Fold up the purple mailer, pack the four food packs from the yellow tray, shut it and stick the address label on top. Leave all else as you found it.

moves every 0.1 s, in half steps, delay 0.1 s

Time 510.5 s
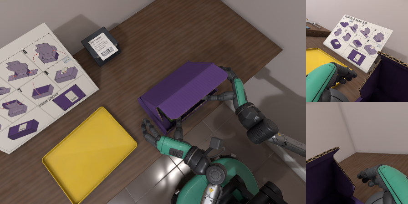C572 R549644315426550546542481589096t515489623i521606624m504606625r488605622l472604602e651640239 L504641281478550584597519515096t515512623i521398625m504394626r488394622l472396603e516636165

Rl500499501 Lr500499500
Rl500501500
hold
hold
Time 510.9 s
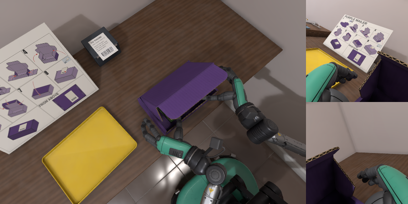C572 R549644315426550546542481589096t515488623i521606624m504606625r487607622l473603603e651640239 L504641281478550584597519515096t515512623i521399626m504394626r487393622l472396602e516636165

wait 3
Rl499501499
R502498499
L501498498
R509494489 L509492489
R521484471e526496488 L521484473e495500483
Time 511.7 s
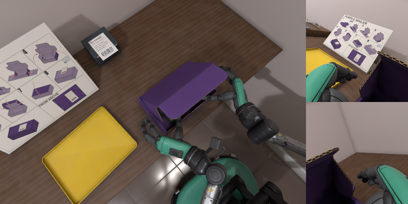C572 R549643315426550546542481589096t515488623i521606624m504606625r487607622l472601604e652640238 L504641281478550584597519515096t515512623i521399626m504394626r487393622l472396602e516636164

R540470467502494499500e552488493 L522472454498504501500e485494465
R559458481503484497500e584470511 L510460441497512505500e467484443
R566450504507472490500e608448541 L486460439493524506500e444464423
R559444524511460480500 L459468447487538506500e417434410
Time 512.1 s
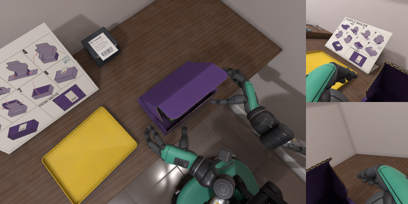C572 R558637310424551541536479591096t515488623i521606624m504606625r487607622l472601604e667635240 L507635272481551584597521509096t515512623i521399626m504394626r488393622l472396602e510632154

R538444530512454471500 L447484468480546502500e407414417
R512446528511454467500 L443502492476550497500
R494452523512456463500 L445518512475550493500
R485454521513458461500 L445526520472550491500
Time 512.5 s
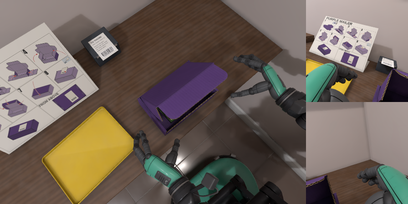C572 R564628315426563523502468595096t515488623i521606624m504606625r487607622l472601604e682614261 L498634267507562578595520475096t515512623i521399626m504394626r488393622l472396602e493615141

R483456520513460461500 L447528524472550491500
R482456518513460461500 L448530528474550491500
R484458517511460461500 L449528534479550494500
R484460517512462463500 L454528541484548496500
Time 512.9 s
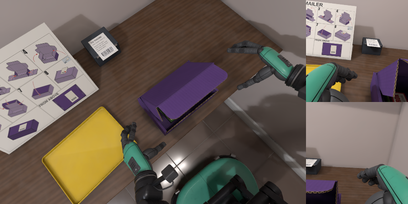C572 R561620318441580510466464587096t515488623i521606624m504606625r487607622l472601604e682597276 L490640271535574558581507442096t515512623i521398626m504394626r488393622l472396602e484603145

R482462518511464466500 L457528546489546497500
R481462514511466466500 L459530554491546498500
R478462511511466466500 L464530561496548501500
R473464506511466466500 L469532563499548502500
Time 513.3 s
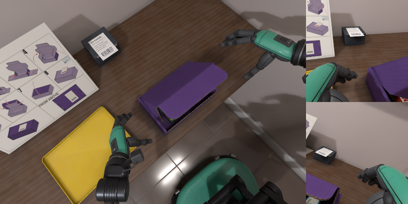C572 R559613321461592505437470572096t515488623i521606624m504606625r487607622l472602604e674593284 L482646279553577537558500418096t515512623i521398626m504394626r488393622l472396602e481600161

R469466501509466466500 L473532564501548502500
R454468486506470465500 L481524549502538499500
R431470464502478464500 L493510527
R412476441497490468500 L497502505501504502500
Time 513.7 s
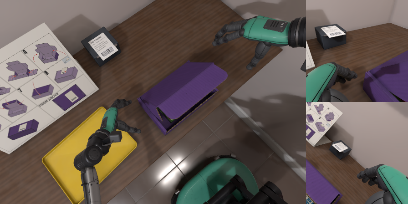C572 R552607320484599504418484554096t515488623i521606624m504606625r487607622l472602604e655594292 L478652290562576520531500405096t515512623i521398625m504394626r488393622l472396602e487604181

R405484424493502475500
R403494418490512480500
R405498418489516484500e375482499
R405498419489516484500
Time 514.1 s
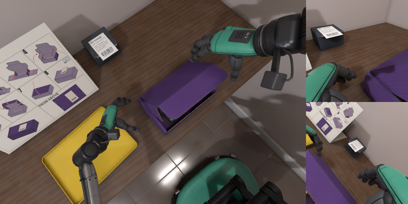C572 R533604305501600498418502557096t515488623i521606624m504606625r487607622l472602604e627592294 L477652290561576520531501405096t515512623i521398625m504394626r488393622l472396602e487604180

R405496419489516484500
R424496433492512488500
R458498464496506495500
hold
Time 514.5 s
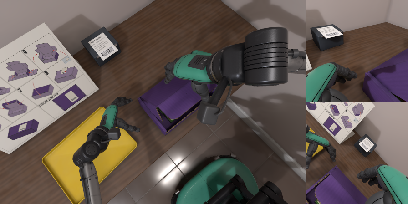C572 R517603290511599491424514564096t515488623i521606624m504606625r487607622l472602604e608587290 L477652290561577520531501405096t515512623i521398625m504394626r488393622l472396602e487604180

hold
R504500501
R502500499500500500500
R499500498
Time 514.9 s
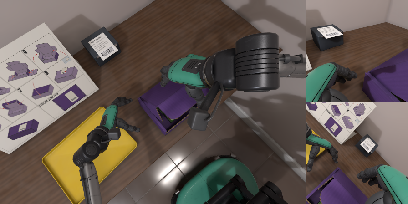C572 R517604290510599491424514564096t515488623i521606624m504606625r487607622l472602603e608588290 L478652290561577520531500405096t515512623i521398625m504394626r488393622l472396602e487604180

L499502498
L500502500
hold
hold
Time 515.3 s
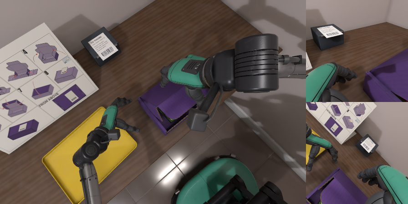C572 R517604290511599491424514564096t515488623i521606624m504606625r487607622l472602603e608588290 L477652290561577520531500405096t515512623i521398625m504394626r488393622l472396602e487604181

Rl500502499
hold
hold
hold
hold
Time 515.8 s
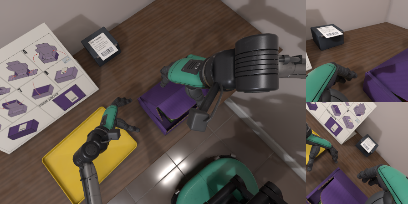C572 R517604290511599491424514564096t515488623i521606624m504606625r487607622l472604602e608588290 L477652290561577520531501405096t515512623i521397625m504394626r488393622l472396602e487604181

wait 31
R498520501501500502500 L517508514
R497542503 L532516530
R497556505503500503500 L544522537498502501500
R497552505 L541520534
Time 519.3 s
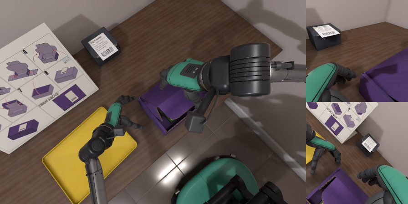C572 R516609290510599491424513564096t515488623i521606624m504606625r487607622l472604602e609590290 L481654294561576520531500405096t515512623i521397625m504394626r488393622l472396602e488605183

R495550506 L536514516e505502509
R493546506 L527508500e498500492
R497542503 L513502494
R501540498
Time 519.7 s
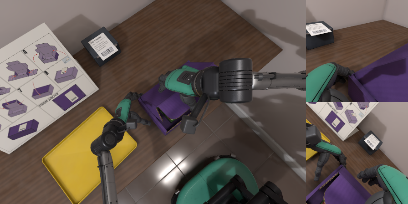C572 R515620291509599493424512564096t515488623i521606624m504606625r487607622l472604602e611595289 L488657297561577519530500405096t515512623i521396625m504394626r488393622l472396602e490606185

R505540494503500503500 Li501497499
R507540494506500507500
R505540496509500510500 Li501497499
R502542499510500512500e527520500 Li500499499
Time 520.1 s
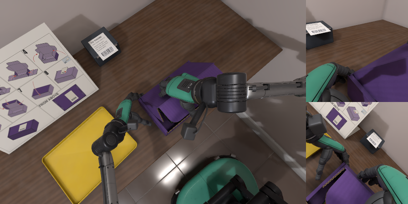C572 R516627290506600495424508564096t515486622i521606624m504606625r487607622l472604602e614599288 L488657296561577519530500405096t515512623i521394624m504394626r488393622l472396602e490606185

R497542505512502513500t500503501
R495542512513502515500 Li499500500
R490542515513500517500t499505501i500497501
R487540520513500515500t499506502
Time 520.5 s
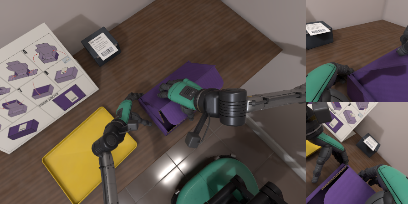C572 R515635292494600505424492565096t516485622i521608623m504607625r487607622l472604602e620604288 L488657296561577519530500405096t515512623i521393624m504394626r488393622l472396602e490606185

R484534523512500511500t499506501i500497501m499499500 Li500501500
R481524528509500510500t499507501i500497501
R478514531510500512500t499507502
R478504531510500514500t498506502i500501500
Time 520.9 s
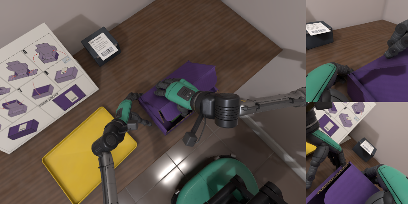C572 R511639297486598512425481564096t516490623i521605624m503606625r487607622l472604602e621607287 L488657296561577519530500405096t515512623i521394624m504394626r488393622l472396602e490606185

R485500521509500510500t499504501i500501500m501500500
Rt499502500 Li501501501
L502500499
Rt500501500 Li501503501
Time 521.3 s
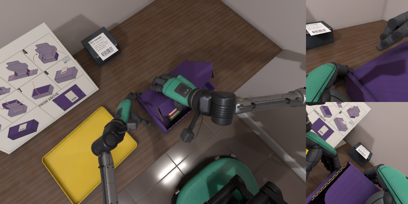C572 R509639300482597516426476563096t515491623i521606624m504606625r487607622l472604602e621607286 L488657296561577520531500405096t515512623i521391623m504394626r488393622l472396602e490606185

hold
Li500504501
hold
R503496497501500502500 Li500503501
R518480482507498510500t500502501
R534460467516494518500e552504508 Li500504501
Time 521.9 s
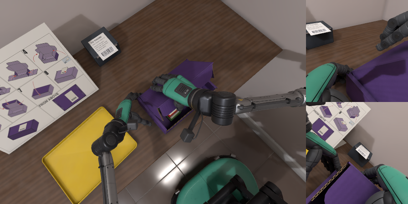C572 R509639299481597516426475563096t515491623i521606624m504606625r487607622l472604602e623608286 L488657296561577519531500405096t515512623i521394624m504394626r488393622l472396602e490606185

R542446458518494520500e557500508 Li500505501
R540440459513496515500t500501500e543496506 Li500506502
R530436462t500499500e523490508 Li500506502
R524434468499500498500t500496500e503482512 Li500506502
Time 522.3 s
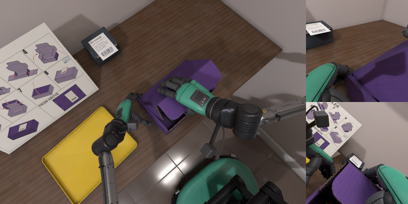C572 R516628292469592525428460557096t515492624i521606624m504606625r487607622l472604602e632607288 L488657296561577519530500405096t515512623i521398625m504394626r488393622l472396602e490606185

R509432483490502486500t500496500e473468516 Li500506501
R497436497481502477500 Li500504501
R484456503475506472500t500499500
R480480502473508471500 Li500503501
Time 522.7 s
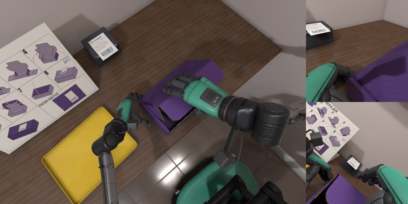C572 R518616289479596517426472561096t515488623i521605624m504606625r487607622l472604602e624600290 L488657296561577519530500405096t515512623i521403626m504394626r488393622l472396602e490606185

R476498503473510472500 Li500502500
R474502505473512472500 Li500501500
R474504505475514472500
R476506503476512474500
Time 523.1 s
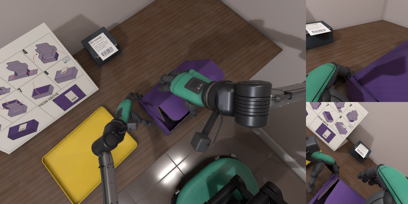C572 R514615289499600499428500569096t515488623i521605624m504606625r487607622l472604602e610596288 L488657296561577519530500405096t515512623i521404626m504394626r488393622l472396602e490606185

R485504500485506484500
hold
hold
Li500501500
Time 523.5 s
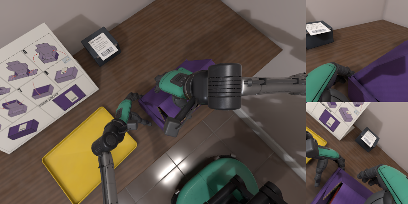C572 R512616289509599490432514572096t515488623i521605624m504606625r487607622l472604602e605594287 L488657296561577519530500405096t515512623i521404626m504394626r488393622l472396602e490606185

Li499500500
R498500501 Li500501500
Li500501500
Li501495499
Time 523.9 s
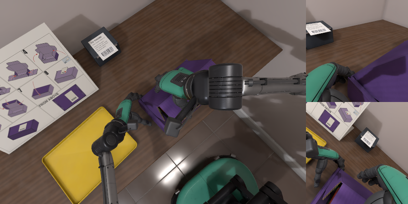C572 R512616289509599491432513572096t515488623i521605624m504606625r487607622l472604602e605594287 L488657296561577519530500405096t515512623i520404626m504394626r488393622l472396602e490606185

hold
Li500492498
hold
hold
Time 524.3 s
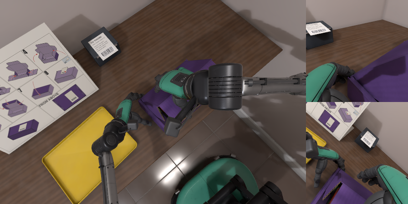C572 R512616289509599491431513572096t515488623i521605624m504606625r487607622l472604602e605594287 L488657296561577519530500405096t515512623i521396625m504394626r488393622l472396602e490606185

hold
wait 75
R502502499t500509501i500495501m500495500r500495500l500497502 L503500495500492500500
R502504499t500515501i500490501m500489500r500489500l500492504 L507498490500486500500
R500504500t500515501i500487501m500488500r500489500l500491505 L509500489500488500500
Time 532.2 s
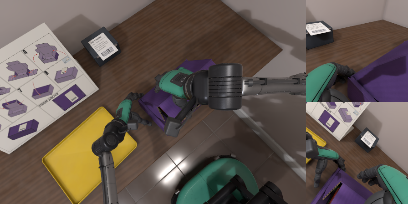C572 R512616289509599491431513572096t515490624i521604625m504605625r487605622l472604603e605594287 L488657296561577520532500405096t515512623i521395624m504394626r488393622l472396602e489606184

R500504500t500512500i500489500m500488500r500489500l500492504 L505498494
R500506500499498498500t500512500i500489500m500488500r500489500l501492503
R501508502t500507500i500490500m500488500r500489500l501489502
R500506500t500505500i500496500m500495500r500490500l500493501
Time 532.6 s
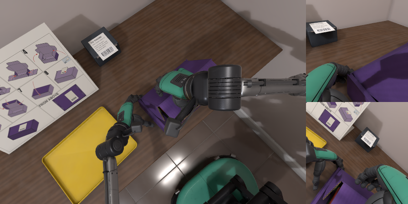C572 R512617289509599491431513571065t515508624i521588626m504589625r488590622l472592608e605594287 L489657295559577524537500407096t515512623i521395624m504394626r488393622l472396602e488606180

R500504500500498500500i500496500m500495500r500495500l500495500
R500504500t500504500i500498500m500499500r500497500l500498500
R501506502t501516498i500492499m500496499l500498500
R501506502t500502500i500498500m500499500
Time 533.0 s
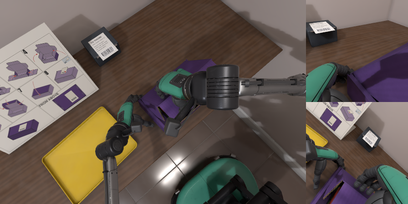C572 R512619290510599491430514570051t515515624i521581626m505581625r488581622l473583609e605595286 L489657295559577524537500407096t515512623i521395624m504394626r488393622l472396602e488606180

R502506499498498499500t500496500
R502506499t499491501i500501500
R500506500i500501500
R500506500t500499500
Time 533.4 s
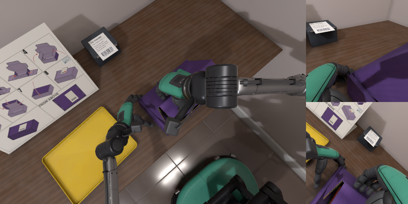C572 R512620290510599490430515570051t515514624i521579625m505580625r488580622l473582609e606595286 L489657295559577524537500407096t515512623i521395624m504394626r488393622l472396602e488606180

R502508499502498501500
R507516494511498509500
R513524488520500519500m499500500
R518530482524500524500e555530509
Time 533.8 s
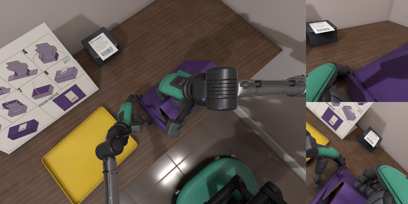C572 R512622289506600494429508570053t515513624i521580625m504580625r488580622l473582609e610598287 L489657295559577524537500407096t515512623i521395624m504394626r488393622l472396602e488606180

R518530482526500526500t500502500
R516530485526500526500
R514530485526500526500
R512530490526500526500
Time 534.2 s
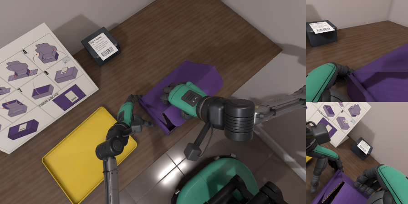C572 R515627287488599512429483569052t515513624i521580625m504580625r488580622l473582609e620604288 L489657295559577524537500407096t515512623i521395624m504394626r488393622l472396602e488606180

R507530496526500526500i500499500
R504530499524500526500
R501532502524500524500t499501500
R493534510515500516500e517516493
